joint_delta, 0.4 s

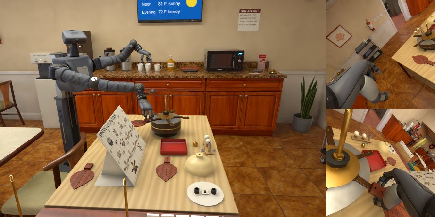R joints 77 0 -59 19 23 -68 60, 785 -204 889, -1 -6 -100, 79 -61 2, 35, tips 14 19 124, 24 69 126, 7 69 125, -10 43 56, -22 42 51. L joints 104 77 -72 112 78 -79 35, 520 372 1177, 17 0 -98, -98 -1 -17, 37, tips 15 -11 124, 15 -82 125, 7 -43 74, -10 -40 66, -22 -39 60. Torso joints 673. Base. Camera 1396 -1477 1437, -35 88 -32, 93 36 -1

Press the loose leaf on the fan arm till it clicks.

R535464510409506534469510t501498500i500507500m500509500r500498508l501497505 L499501500499501501498501t500500500i500500500m500500500r500500500l500500500 B500500500
